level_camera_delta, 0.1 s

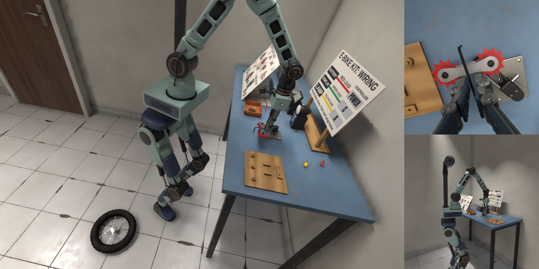R 375 563 729, 0 100 -1, 17 1 99, 10. Base. Camera 662, 7 66 75, 99 -11 0

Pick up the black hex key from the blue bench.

R500502500500500500500 B500500500
